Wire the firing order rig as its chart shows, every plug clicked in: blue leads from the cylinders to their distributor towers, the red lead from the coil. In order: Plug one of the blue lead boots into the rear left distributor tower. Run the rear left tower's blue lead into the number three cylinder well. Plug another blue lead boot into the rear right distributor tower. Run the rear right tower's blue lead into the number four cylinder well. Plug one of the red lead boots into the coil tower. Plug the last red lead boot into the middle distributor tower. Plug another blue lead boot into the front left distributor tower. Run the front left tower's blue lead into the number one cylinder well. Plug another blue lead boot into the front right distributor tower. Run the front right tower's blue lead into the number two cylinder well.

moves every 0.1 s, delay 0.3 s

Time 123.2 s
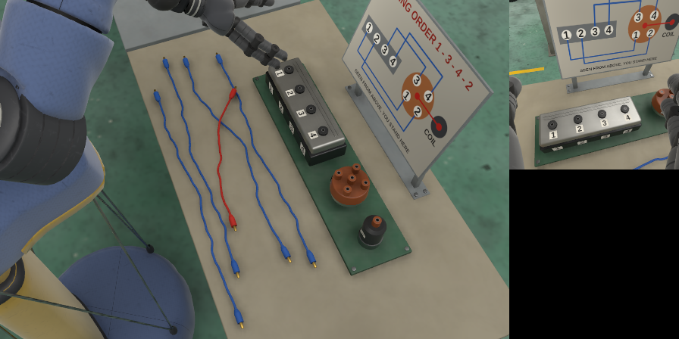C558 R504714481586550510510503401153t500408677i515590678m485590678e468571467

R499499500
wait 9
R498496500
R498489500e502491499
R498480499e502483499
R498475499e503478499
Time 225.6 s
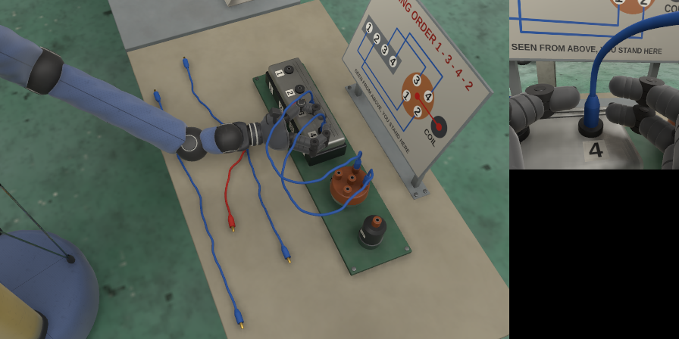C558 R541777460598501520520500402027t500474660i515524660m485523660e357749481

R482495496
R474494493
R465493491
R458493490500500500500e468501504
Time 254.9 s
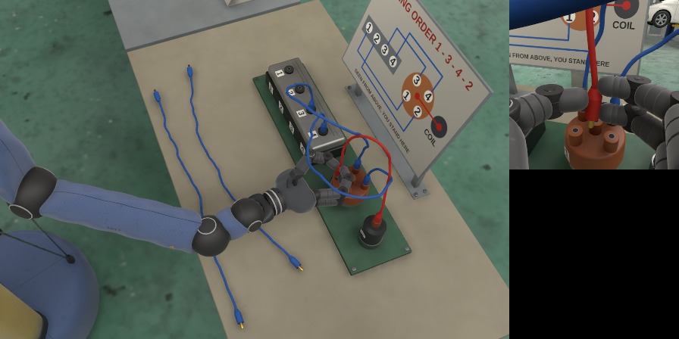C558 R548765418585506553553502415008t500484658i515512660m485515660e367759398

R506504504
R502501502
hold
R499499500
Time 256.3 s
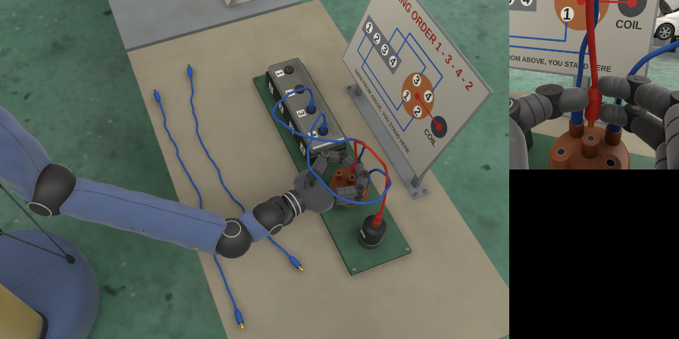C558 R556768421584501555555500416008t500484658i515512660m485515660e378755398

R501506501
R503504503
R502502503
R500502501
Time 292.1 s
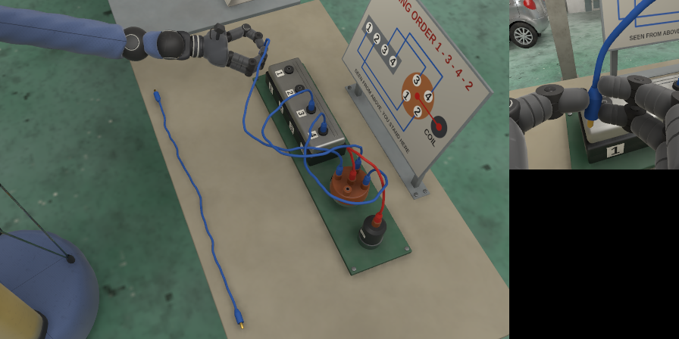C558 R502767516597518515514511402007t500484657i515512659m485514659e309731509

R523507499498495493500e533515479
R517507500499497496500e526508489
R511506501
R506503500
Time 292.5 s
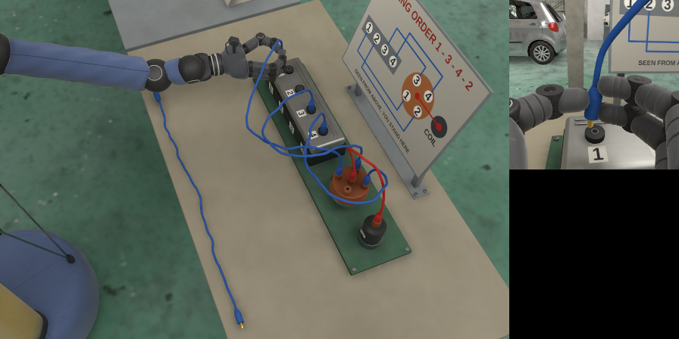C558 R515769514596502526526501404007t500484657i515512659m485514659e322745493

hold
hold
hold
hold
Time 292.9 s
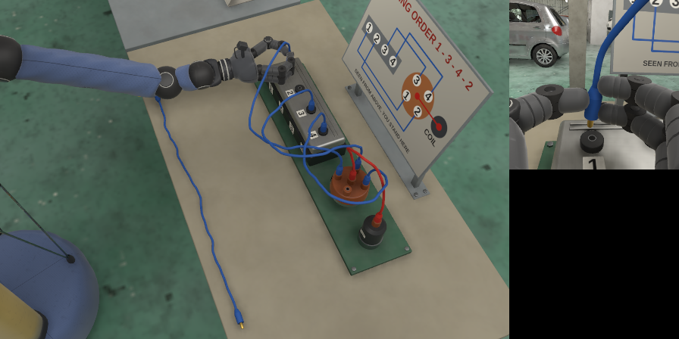C558 R519772515596500528528500404007t500484657i515512659m485514659e329747490

hold
hold
hold
R498501498498500499500
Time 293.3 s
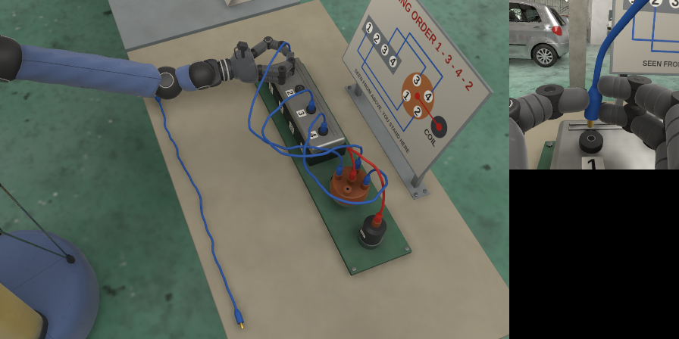C558 R519772515596500528528500404007t500484657i515512659m485514659e329747490

R496504498496500498500
R495506498495500498500
R496506499496500498500
R500506500
R503505500
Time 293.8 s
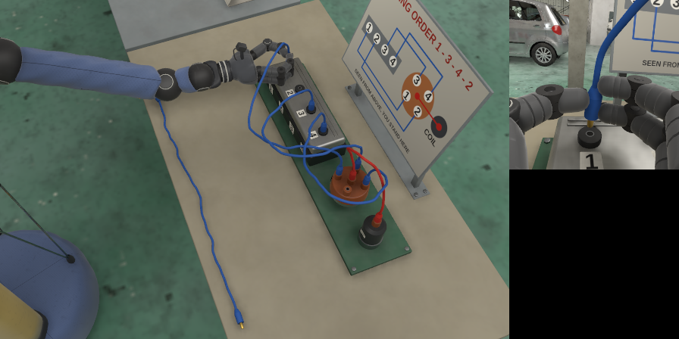C558 R518773515596499528528496404007t500484657i515512659m485514659e329748488

R503502500
R501501499
R499503499
R498505499
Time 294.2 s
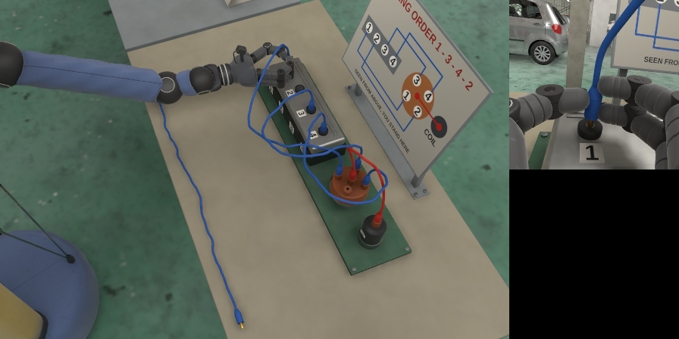C558 R519776515596499528528493404007t500484657i515512659m485514659e330749486

hold
hold
hold
hold
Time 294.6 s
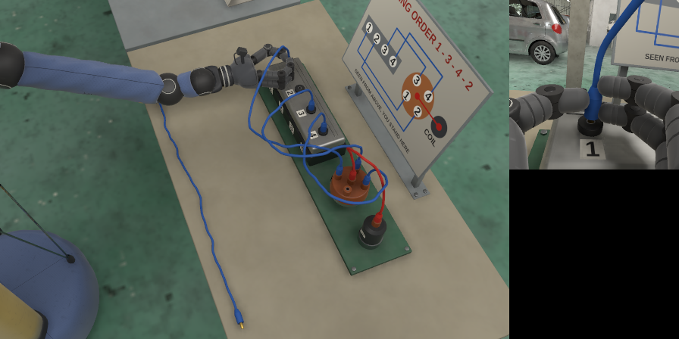C558 R519778515596499528528493404007t500484657i515512659m485515660e331749486

hold
Rt500514492i500488494m500487493
Rt500508496i500494497m500493496
Rt500500501i500502500m500500499
Rt500497502i500505501m500503501
Rm500502500
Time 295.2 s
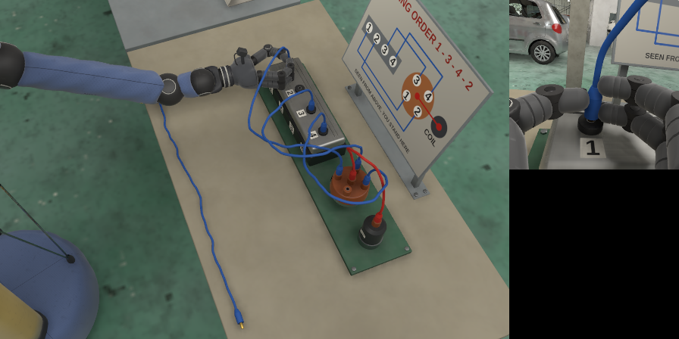C558 R519778515596499528528493404007t500484657i515512659m485515660e331749486

Ri500503500m500501500
R499496499502500501500i500501500
R499491498505500502500
R499490498506500502500t500506500i500495500m500495500
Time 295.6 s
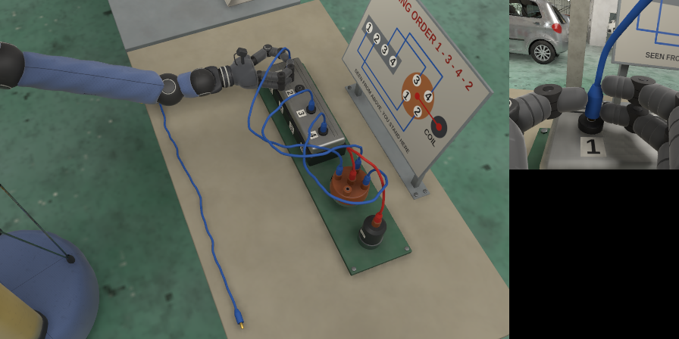C558 R519778515596499528528493404013t500482659i515517660m485517660e331749486

hold
Rt500500499i500495500m500499500
R500497499500500500500i500495500m500500499
Ri500494500
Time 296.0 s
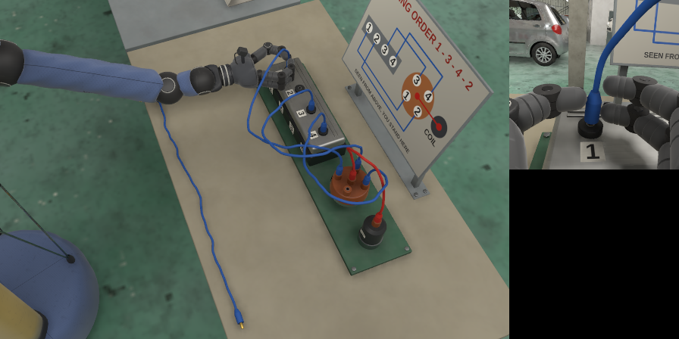C558 R519776515596500528528499404013t500482659i515517660m485517660e330748487

Ri500494499
Ri500494500
Ri500494499
Ri500494499
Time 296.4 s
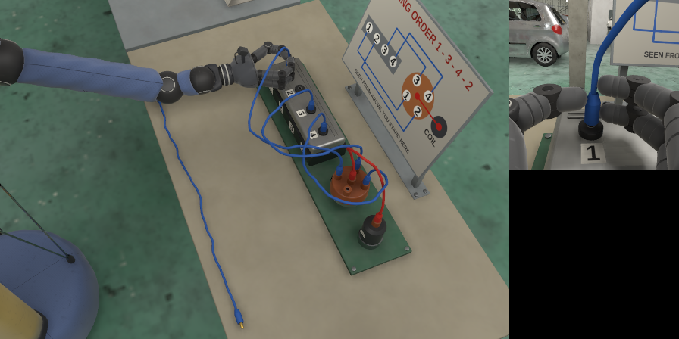C558 R519776515596500528528500404011t500481659i515511661m485517660e330748488

Rt500505498i500496498m500497499
Rt500512494i500492494m500492496
Rt500518490i500487491m500487493
Rt500519489i500485491m500486493
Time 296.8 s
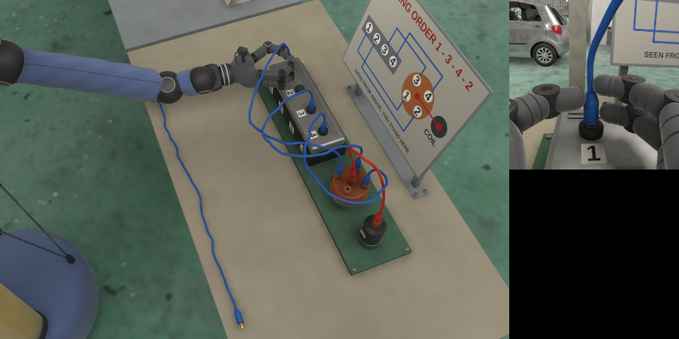C558 R519776515596500528528500404010t500480659i515508661m485517660e330748488

hold
R499499498
R499501499
R499504499m500486493
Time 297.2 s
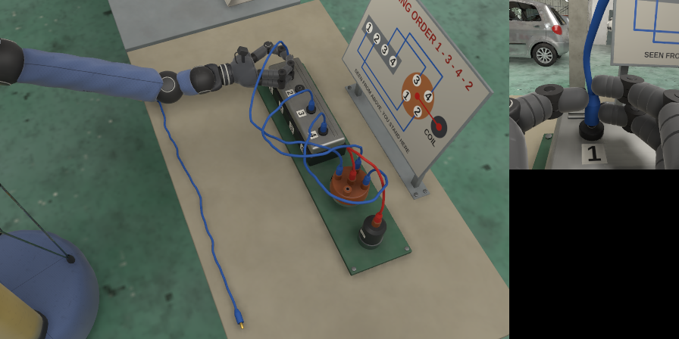C558 R519776515596500528528500404004t500484658i515506659m485515659e330748488

R499506499t500518489
R499508499
R500509499i500486491
R499509499
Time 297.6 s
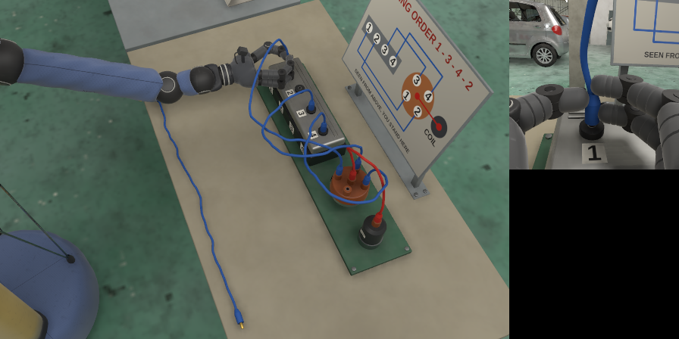C558 R519776515596500528528500404004t500484658i515505660m485514659e331748488

R499507499
R499503498
R498498498
R498496499
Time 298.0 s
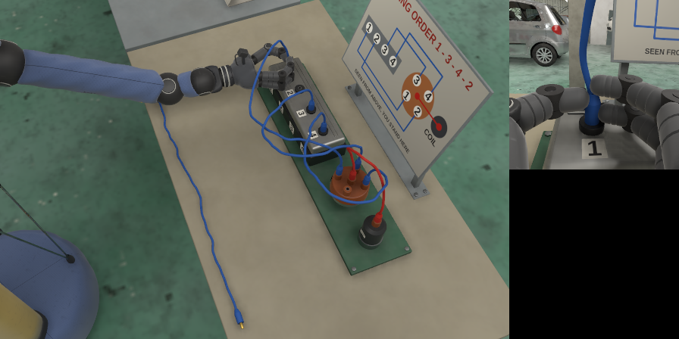C558 R519778515596500528528500404004t500484658i515505660m485515659e331749487

hold
hold
R499496498
hold
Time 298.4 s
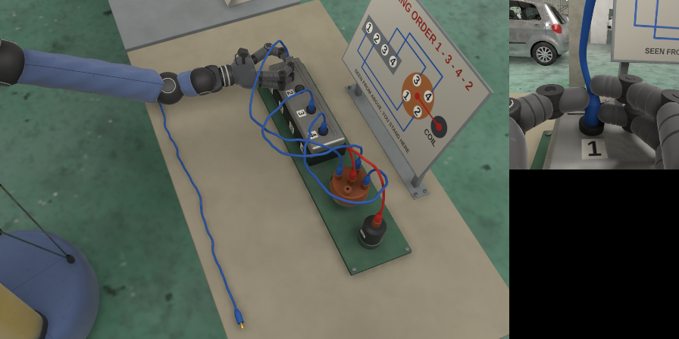C558 R519778515596500528528500404003t500484658i515505660m485514659e331749487

Rt500512492i500494494m500491495
Rt500500499i500507499m500501499
Rt500492501i500516500m500508500
Rt500491502i500516500m500509501
Rt500492501i500513500m500508501
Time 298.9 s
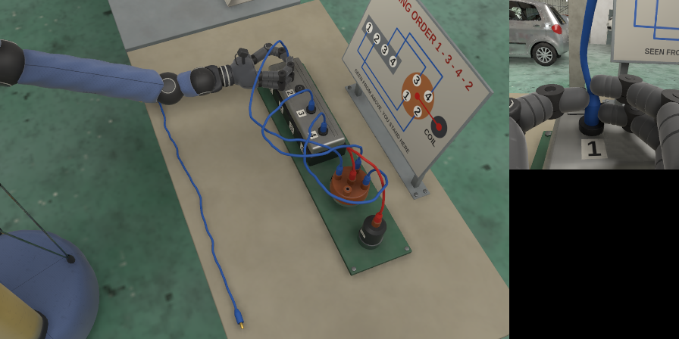C558 R519778515596500528528500404003t500484658i515505660m485514659e331749487

Rt500497500i500505501m500503501
Rt500500499i500501500
Ri500499500
Re502505490
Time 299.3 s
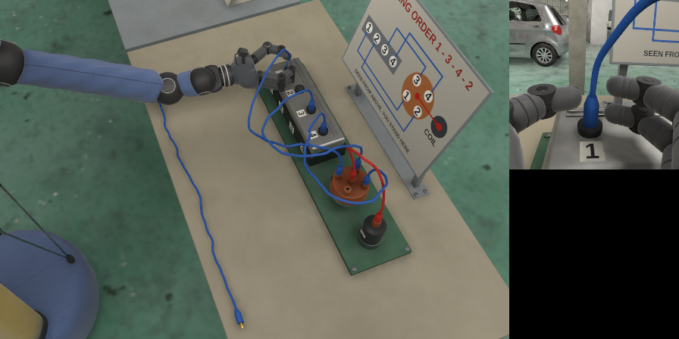C558 R519777514596500528528500404025t500475660i515523660m485523660e331749487

Re502511477
Re502514470
R499498499e503514469
Re505513470
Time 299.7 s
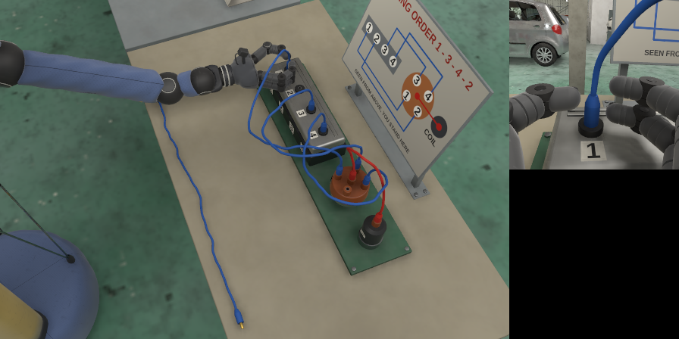C558 R519777515596500528528500404026t500475659i515524660m485523660e331749485

Re506512470
R499498499e507511469
Re509510468
Re510509469
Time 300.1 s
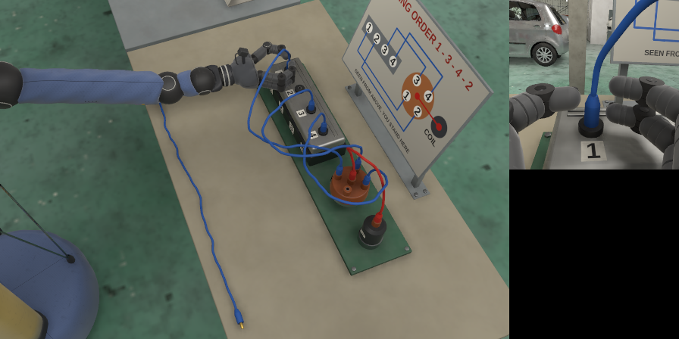C558 R519777515596500528528500404026t500475659i515523660m485523660e330755472

Re511509469
R499497500e513508470
Re515506470
Re516505470
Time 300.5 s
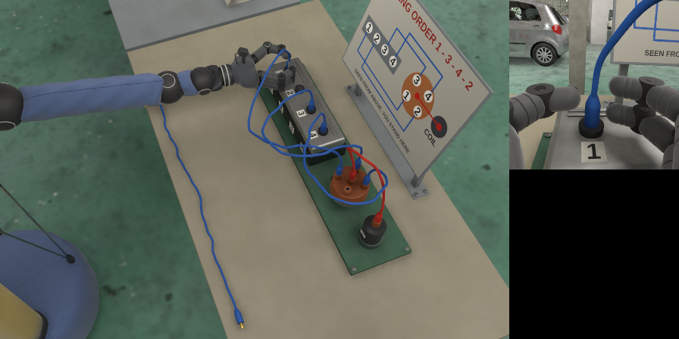C558 R519777514596500528528500404026t500475659i515523660m485523660e333760459

Re517504470
Re519503471
Re520502472
R499498500e521501472
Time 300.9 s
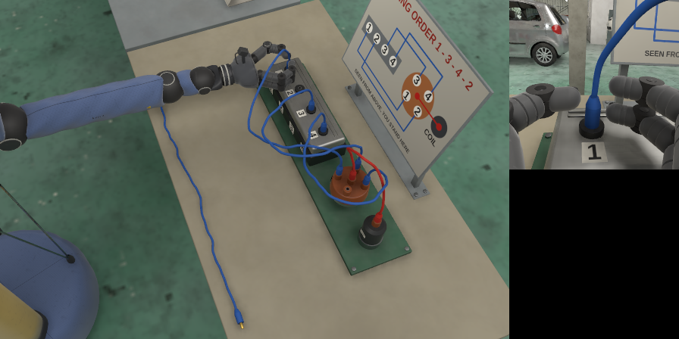C558 R519777515596500528528500404026t500475659i515523660m485523660e337763445

Re522500473
Re523499473
Re524498474
R499498500e525496475
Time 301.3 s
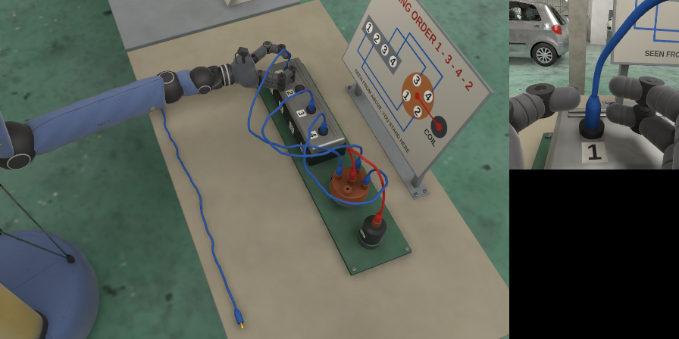C558 R519777515596500528528500404026t500475659i515523660m485523660e345764432

Re526495476
R498497499e522495480
R494496498e510498488
R488494496
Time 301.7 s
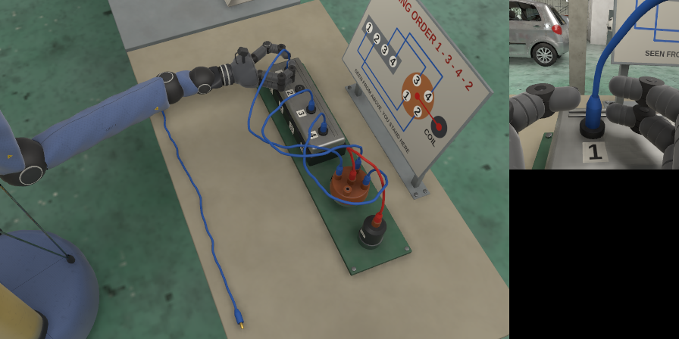C558 R519777515596500528528500404026t500475659i515523660m485523660e354763420

R479495493
R470493491
R461492488
R454492485499499500500e468502476
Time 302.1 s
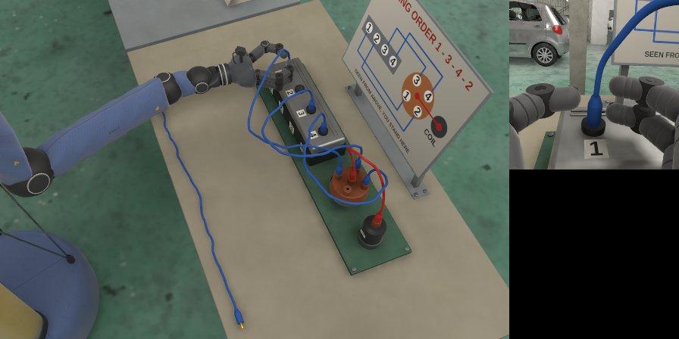C558 R517777514596500528528500404026t500475659i515523660m485523660e357763413

R449491484497499500500e466500471
R449490483494499501500e467498469
R454488480491498501500e479494460
R462488475488497502500e497488446
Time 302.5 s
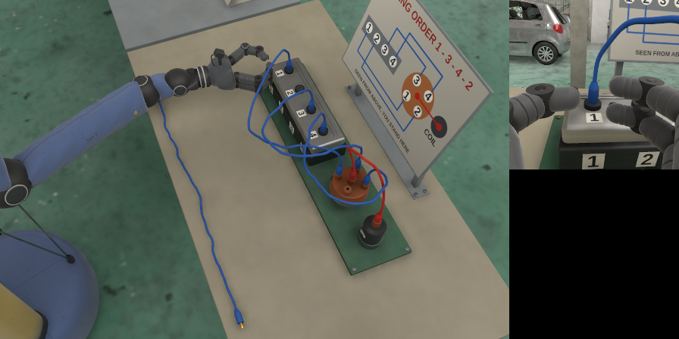C558 R501774509596501529529499404026t500475659i515523660m485523660e344764405

R472491466487496503500e502485442
R483493457486496503500e500483444
R493495450485496503500e502480444
R499496446485496503500e500478447
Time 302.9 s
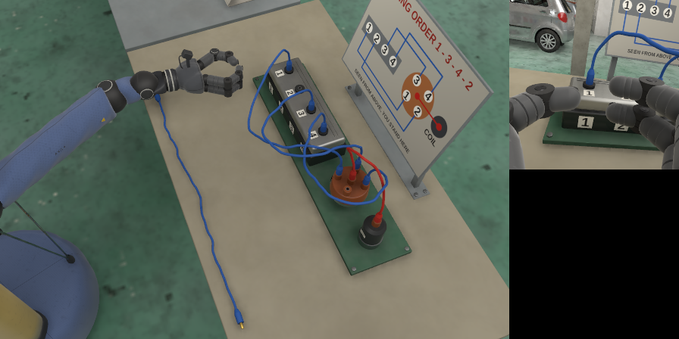C558 R481770500595508531532487406026t500475659i515523660m485523660e335761386

R502498445486496504500e498477449
R502498445486497504500e503472447
R502498444486497503500
R502498445485496503500
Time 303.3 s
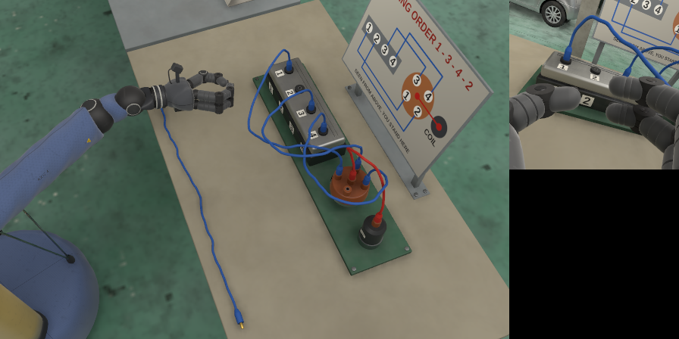C558 R477768480592520533538469413026t500475659i515523660m485523660e333753362

R502498446485496504500
R502497445486496504500e513457447
R502498446486496505500e516452447
R503499449486495506500e512454454
